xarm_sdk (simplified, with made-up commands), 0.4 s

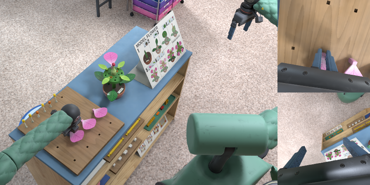R 493 -651 429, 0 0 -100, 0 100 0, 110. L 701 222 38, 21 6 -98, 30 -95 0, 13. Camera -77 450 1293, 48 -42 -77, -60 -80 5
right.set_servo_cartesian([493.4, -650.6, 429.3, 179.8, -0.2, 180.0])
right.set_gripper_position(850)
left.set_servo_cartesian([701.5, 221.6, 38.2, 179.9, -12.4, 17.3])
left.set_gripper_position(102)

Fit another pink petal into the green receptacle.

right.set_servo_cartesian([493.3, -650.4, 429.3, 179.8, -0.2, 179.9])
left.set_servo_cartesian([701.9, 221.4, 41.9, 179.7, -12.5, 17.3])
left.set_gripper_position(0)
